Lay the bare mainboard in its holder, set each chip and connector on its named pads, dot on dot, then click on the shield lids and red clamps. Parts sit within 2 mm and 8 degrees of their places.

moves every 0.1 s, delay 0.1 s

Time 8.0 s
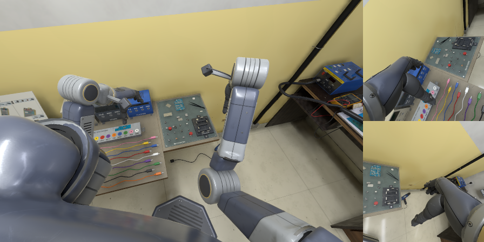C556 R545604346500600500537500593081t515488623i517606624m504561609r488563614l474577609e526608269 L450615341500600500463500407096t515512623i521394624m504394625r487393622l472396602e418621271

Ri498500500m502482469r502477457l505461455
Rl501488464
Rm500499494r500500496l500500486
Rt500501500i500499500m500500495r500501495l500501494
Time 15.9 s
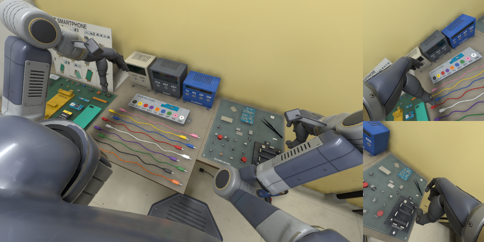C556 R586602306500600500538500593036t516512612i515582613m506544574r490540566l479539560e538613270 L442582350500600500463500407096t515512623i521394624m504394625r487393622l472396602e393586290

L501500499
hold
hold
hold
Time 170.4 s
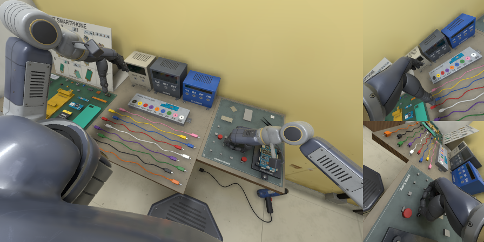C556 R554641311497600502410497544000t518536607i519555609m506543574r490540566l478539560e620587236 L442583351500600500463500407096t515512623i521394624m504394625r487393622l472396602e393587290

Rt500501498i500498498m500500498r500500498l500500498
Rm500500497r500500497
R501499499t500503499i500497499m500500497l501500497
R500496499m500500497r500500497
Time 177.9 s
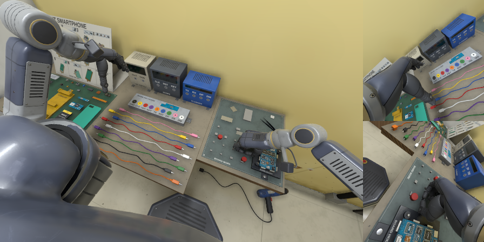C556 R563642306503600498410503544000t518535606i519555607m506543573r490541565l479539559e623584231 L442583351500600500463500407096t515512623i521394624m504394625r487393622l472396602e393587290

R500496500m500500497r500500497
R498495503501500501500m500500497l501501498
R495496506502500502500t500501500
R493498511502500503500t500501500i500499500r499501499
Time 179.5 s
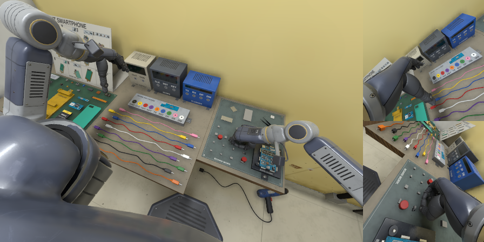C556 R559641312497600502415496553000t517538606i519554607m507543570r490540563l479539557e621587232 L442583351500600500463500407096t515512623i521394624m504394625r487393622l472396602e393587289

R506481477500534499500t500489500m500500502l500500502
R506483474500539500500t500493500m500500502r500500502l500500502
R505488475499538500500i500503500m500500502
R504495482499530500500t500499500
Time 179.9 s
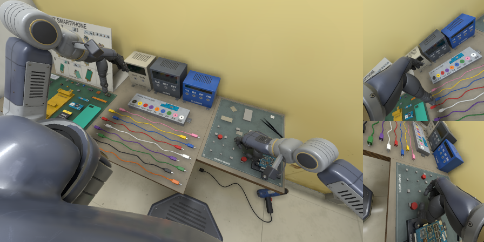C556 R561634302499600502454497589013t517527607i517566607m506544573r490540565l479539559e621587216 L442583351500600500463500407096t515512623i521394624m504394625r487393622l472396602e393587290

R503501489500520500500
R502503494500511500500
R501503497
hold
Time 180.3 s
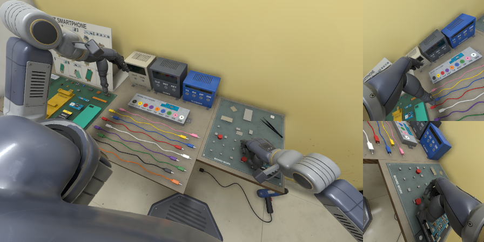C556 R562635299499600503473497596014t517527606i518567607m506544574r490540566l479539560e618593210 L442583351500600500463500407096t515512623i521394624m504394625r487393622l472396602e393587290

hold
hold
R500506500
R499512500
R499513499
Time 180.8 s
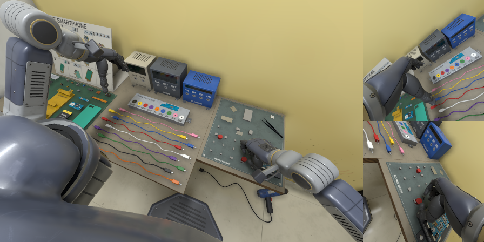C556 R562637299499600503472497596014t517527606i518567607m506544574r490540566l479539560e617594210 L442583351500600500463500407096t515512623i521394624m504394625r487393622l472396602e393587290

R500510499
R500507499
R500504499
R500502499
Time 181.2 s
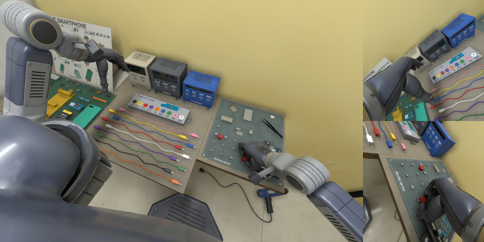C556 R562641299499600503472497596014t517527606i518567607m506544574r490540566l479539560e616595209 L442583351500600500463500407096t515512623i521394624m504394625r487393622l472396602e393587290

hold
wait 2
Rt500505500i500495500
hold
Ri500495500
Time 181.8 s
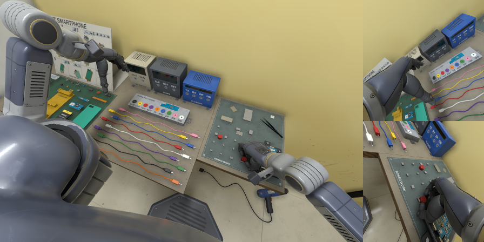C556 R562641299499600503472497596010t517529607i518565608m506544574r490540566l479539560e616595209 L442583351500600500463500407096t515512623i521394624m504394625r487393622l472396602e393587290

Ri500495500
Rt500501498i500496498
Rt501510495i502489494m500500498r500500498l500500498
Rt502518490i504483489m500500497r500500497
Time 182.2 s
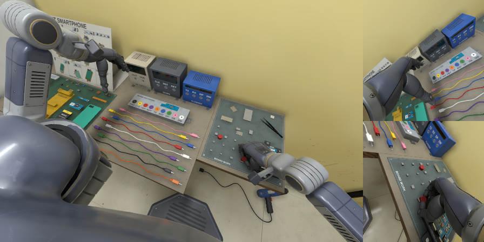C556 R562641299499600503472497596007t517531606i518561607m506544574r490540566l479539560e616595209 L442583351500600500463500407096t515512623i521394624m504394625r487393622l472396602e393587290

Rt503520489i504482488m500500497l501500497
R500498499t503522487i505479487m500500497r500500497l501501497
R500495499m500500497r500500497
R498493500500502500500m500500497l500500498
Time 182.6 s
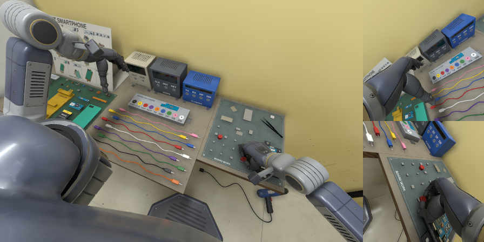C556 R562641299499600503472497596006t519532606i518561608m506544570r490540562l479540556e616595209 L442583351500600500463500407096t515512623i521394624m504394625r487393622l472396602e393587290

R494493502500505500500m500500497r500500497l500500498
R488494506500510500500
R482497510500517499500m500500497r500501497l500501498
R477500513500521499500
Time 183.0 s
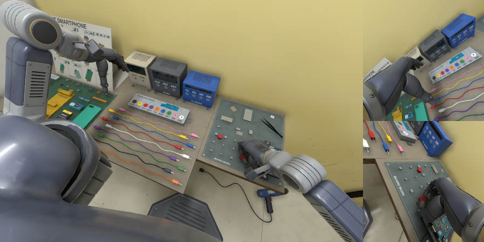C556 R558638301499600502484498599005t520532606i518561608m506544566r491540559l479540554e612603217 L442583351500600500463500407096t515512623i521394624m504394625r487393622l472396602e393587290

R476501514500522500500t500521487i505478485m500500497l500501498
R480503511500519500500m500501498r499501499
R486505506500513500500
R492505503501507500500
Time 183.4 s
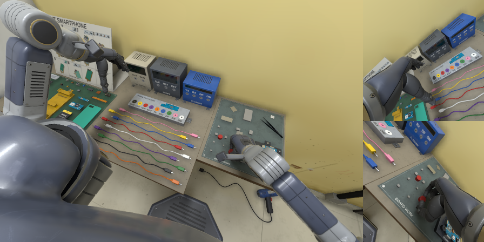C556 R549639307500600502514498599006t520532607i518561608m506545563r490541557l478541552e599615229 L442583351500600500463500407096t515512623i521394624m504394625r487393622l472396602e393587290

R497503500501503500500t499521487r500501499l500501499
R500502499
hold
hold
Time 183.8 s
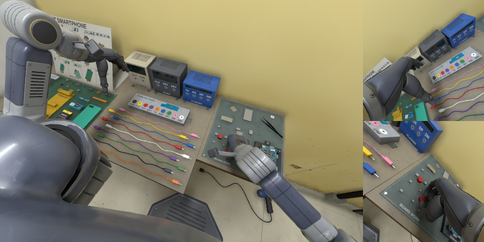C556 R548641308500600503518497598006t519532607i518561608m506545563r490542556l478542551e598616230 L442583351500600500463500407096t515512623i521394624m504394625r487393622l472396602e393587290

hold
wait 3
R501499498
hold
hold
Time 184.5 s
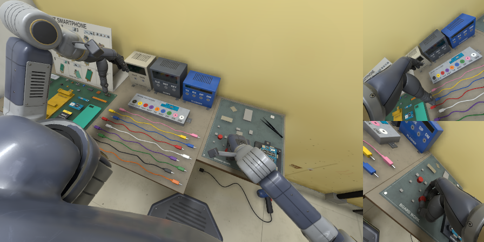C556 R548640307500600503518497598006t519532607i518561608m506545563r490542556l478542551e598616229 L442583351500600500463500407096t515512623i521394624m504394625r487393622l472396602e393587290

hold
Rt499511494i502488493
Rt500499500i500499500
Rt500498500i500501500
Rt501497501i500503500
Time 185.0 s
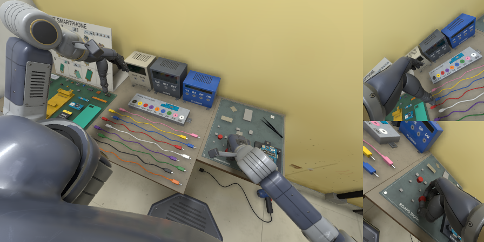C556 R548640307500600503518497598007t519532607i518561609m506545563r490542556l478542551e598616229 L442583351500600500463500407096t515512623i521394624m504394625r487393622l472396602e393587290

Rt500496501i499505500
Rt499496500i499505500m500499503r500499502l500499501
Rm500499506r500497503l501497503
Rt499499499i500501499r500499506l500499504
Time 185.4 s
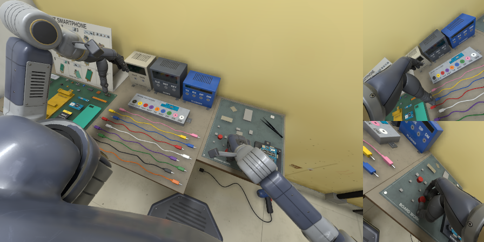C556 R548640307500600503518497598013t519527607i517567609m506544565r490542557l478541551e598616229 L442583351500600500463500407096t515512623i521394624m504394625r487393622l472396602e393587290

Rt499500499m500500506r500499504l500499503
Rm500500505r500500503l501499506
Rm500500505r500500502
Rr500500502
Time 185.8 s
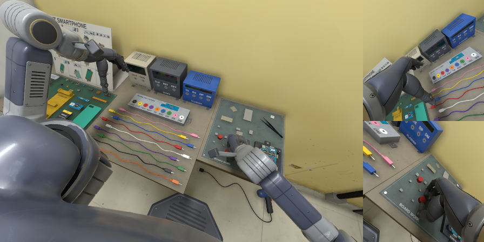C556 R548640307500600503518497598014t518527606i517567608m506544572r490540562l479539557e598616230 L442583351500600500463500407096t515512623i521394624m504394625r487393622l472396602e393587290

Rr500500502
Rr500500502
R503499499499501500500r500500502
R508499498498502500500e503497501
R515498496497505501500e505496498
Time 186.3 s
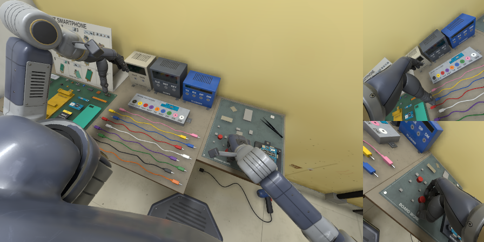C556 R549640307500600501519499598014t518527606i517567608m506544574r490540565l479539559e599616230 L442583351500600500463500407096t515512623i521394624m504394625r487393622l472396602e393587290

R524496494494508501500
R529495493493509502500
R530496493493510502500
R526497493494509502500
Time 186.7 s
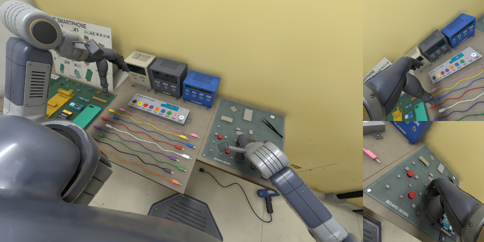C556 R559639305498600493531507595014t518527606i517567608m506544574r490540566l479539559e600615227 L442583351500600500463500407096t515512623i521394624m504394625r487393622l472396602e393587290

R518499495495506502500
R511500497
R504501498499501500500
hold
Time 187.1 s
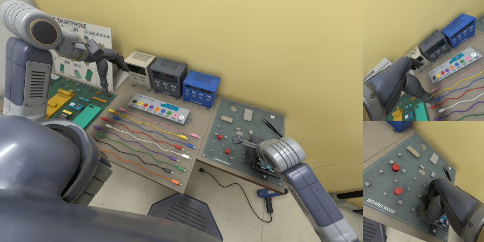C556 R566639303495599487537514592014t518527606i517567608m506544574r490540566l479539559e601615226 L442583351500600500463500407096t515512623i521394624m504394625r487393622l472396602e393587290

R500500500
hold
R500500499
hold
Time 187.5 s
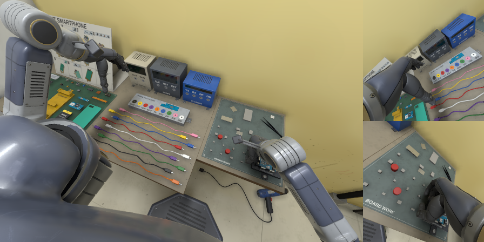C556 R566639303495599487538514592014t518527606i517567608m506544574r490540566l479539559e601615226 L442583351500600500463500407096t515512623i521394624m504394625r487393622l472396602e393587290

hold
hold
R500503499
R500507500
R501507499
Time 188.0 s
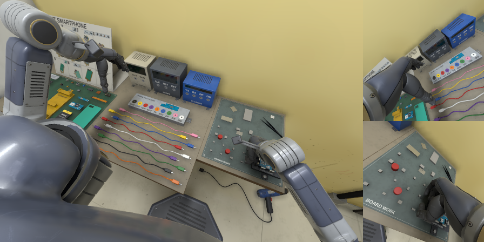C556 R566640303495599487538514592014t518527606i517567608m506544574r490540566l479539559e600615225 L442583351500600500463500407096t515512623i521394624m504394625r487393622l472396602e393587290

R500505499
R500503499
R500502498
hold
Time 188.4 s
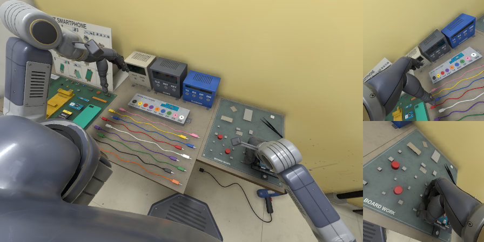C556 R566642303495599487538514592014t518527606i517567607m506544574r490540566l479539559e600615224 L442583351500600500463500407096t515512623i521394624m504394625r487393622l472396602e393587290

R500501499
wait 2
R499500498
R499500496i500501501
R498501494
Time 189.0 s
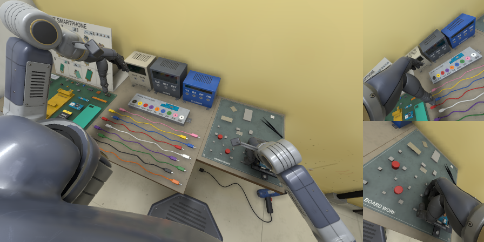C556 R566642303495599487538514592014t518527606i517567607m506544574r490540566l479539559e600615223 L442583351500600500463500407096t515512623i521394624m504394625r487393622l472396602e393587290

R498501494
R498501494e502498498
R499501495
hold
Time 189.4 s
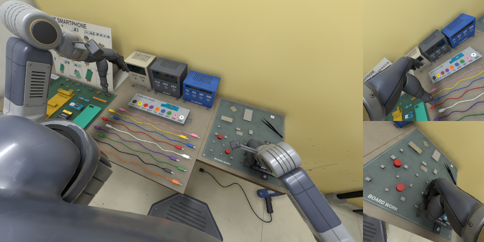C556 R565642301495599488538513592014t518527606i517568607m506544574r490540566l479539559e600615222 L442583351500600500463500407096t515512623i521394624m504394625r487393622l472396602e393587290

Ri500499501
hold
R500501498
R500501498500501500500
R500500499500507500500i499500501
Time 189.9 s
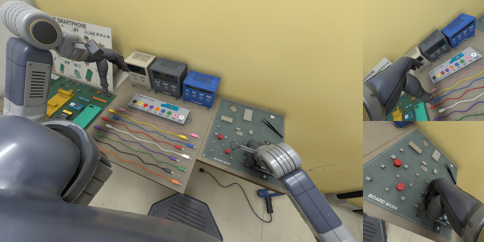C556 R565642301495599488538513591014t518527606i518567608m506544574r490540566l479539559e600615222 L442583351500600500463500407096t515512623i521394624m504394625r487393622l472396602e393587290

R500498500499514500500
R499498501499525500500
R497499501500534500500i500500499
R497501500500535500500e477511524
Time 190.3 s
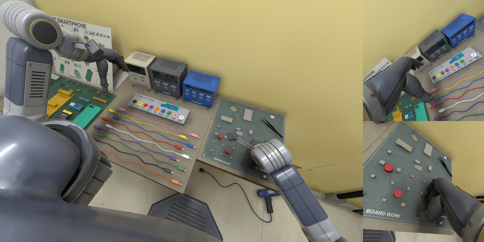C556 R564642301490599490568514572014t518527606i517567609m506544574r490540566l479539559e592620229 L442583351500600500463500407096t515512623i521394624m504394625r487393622l472396602e393587290

R497501499500531500500
R498501499500520499500
R499502500500509499500
R500501499500503500500
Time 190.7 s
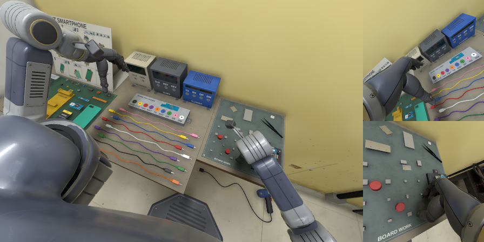C556 R563642302488599493587513547014t518527606i517567607m506544574r490540566l479539559e587623236 L442583351500600500463500407096t515512623i521394624m504394625r487393622l472396602e393587290

R499501498e492505498
R495499499501500501500e474513492
R494500496e460518487
R495501494500500500500e468513489
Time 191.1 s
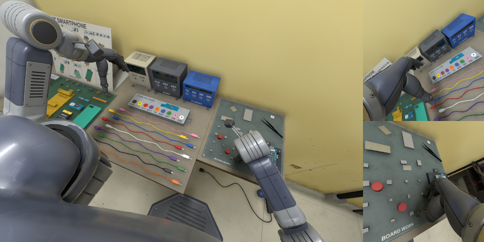C556 R561642301487599494588514546014t518527606i517567608m506544574r490540566l479539559e576627233 L442583351500600500463500407096t515512623i521394624m504394625r487393622l472396602e393587290

R495501494e484505495
R496501496e492502497
R497501497e494501498
R499500498e496501500
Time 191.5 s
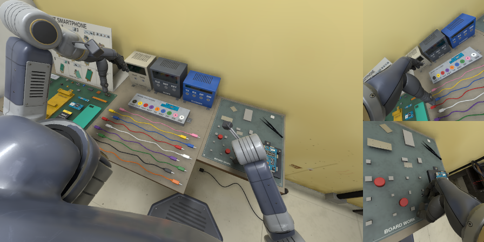C556 R560642300488599494588513546014t518527606i517567607m506544574r490540566l479539559e571629231 L442583351500600500463500407096t515512623i521394624m504394625r487393622l472396602e393587290

R500499500i500500501e496501501
R500496501e490502501
R500495500e484503499
R501497498e488502499
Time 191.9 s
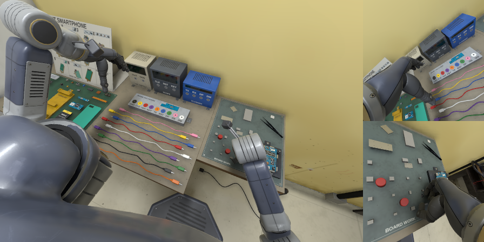C556 R559641300488599494588514546014t518527606i517567608m506544574r490540566l479539559e567630231 L442583351500600500463500407096t515512623i521394624m504394625r487393622l472396602e393587290

Re496501499
hold
hold
R500497500t500505500i501494499e493501502
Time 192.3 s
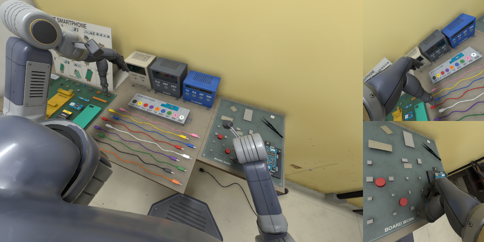C556 R560641300488599494588514546014t518527606i517567608m506544574r490540566l479539559e566630230 L442583351500600500463500407096t515512623i521394624m504394625r487393622l472396602e393587290

R500494499e486501501
R500494498500497500500i500495500e490501500
R501495499500494499500
R501496499500490499500t500501500
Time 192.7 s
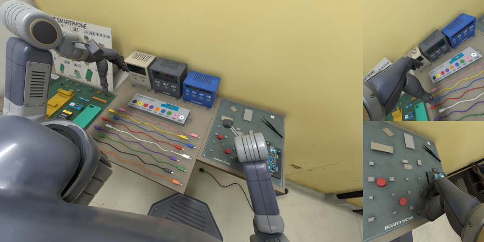C556 R560638300488599493586513550006t518532606i518562608m506544574r490540566l479539559e562631230 L442583351500600500463500407096t515512623i521394624m504394625r487393622l472396602e393587290

R501497500501484499500t500501499i501496498m500500499
R500499500501478499500t500499500i500500499m499500500
R500499500501473499500t500500501i500501500m500500501
R500499500502467499500t500500501m500500501
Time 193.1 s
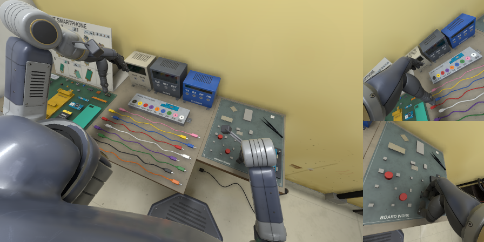C556 R560638300493599491566512574005t518532606i518561607m506544574r490540566l479539559e559631225 L442583351500600500463500407096t515512623i521394624m504394625r487393622l472396602e393587290

R500498500502461499500
R501498500503457499500
R501498500503454500500
R501498500503452500500
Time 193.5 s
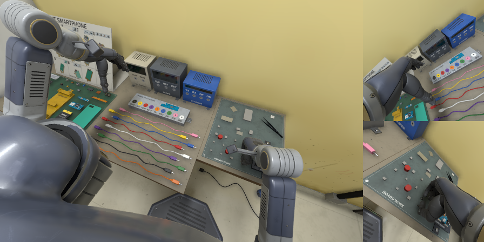C556 R560637301499600492508508599005t518532607i518561608m506544575r490540566l479539559e554631220 L442583351500600500463500407096t515512623i521394624m504394625r487393622l472396602e393587290

R501498501504451500500
R501498500503451501500
R501498500503451502500
R501498500502451503500
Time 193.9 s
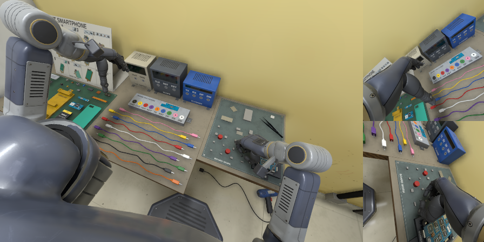C556 R560636302503600497439504579005t518532607i518561608m506544575r490540566l479539559e562631227 L442583351500600500463500407096t515512623i521394624m504394625r487393622l472396602e393587290

R502497500502452503500
R501497500502455503500e536487525
R500498501501459503500e539484522
R501498500501465502500e541481518
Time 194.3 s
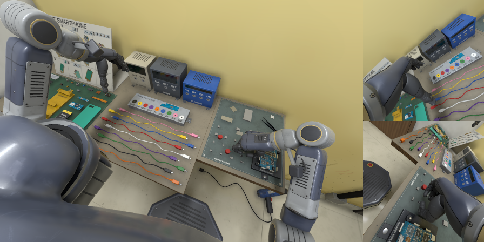C556 R561635303499600500402499522005t518532607i518561608m506544575r490540566l479539559e578625238 L442583351500600500463500407096t515512623i521394624m504394625r487393622l472396602e393587290

R501499500500470502500e538479514
R502500499500476502500e530480512
R501500499500482502500e522484510
R500501500500488501500
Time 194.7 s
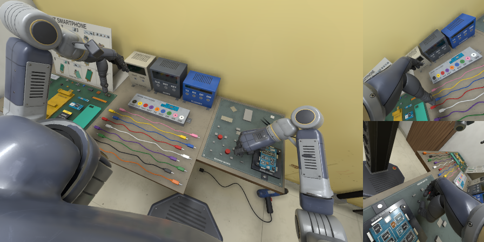C556 R561635303497600499401497484005t518532607i518561608m506544575r490540566l479539559e592617243 L442583351500600500463500407096t515512623i521394624m504394625r487393622l472396602e393587289

R500502500500493500500e509493505
R500502499
R501501499500499500500e506496499
Re505496499
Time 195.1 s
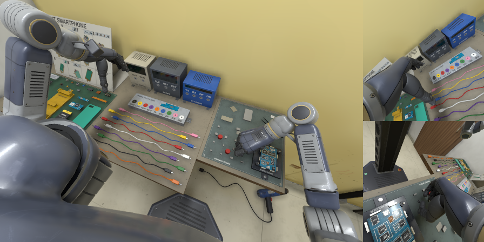C556 R561636303497600499403497477005t518532607i518561608m506544575r490540566l479539559e595615244 L442583351500600500463500407096t515512623i521394624m504394625r487393622l472396602e393587290

hold
hold
R499507499e503499497
R499514498e506498494
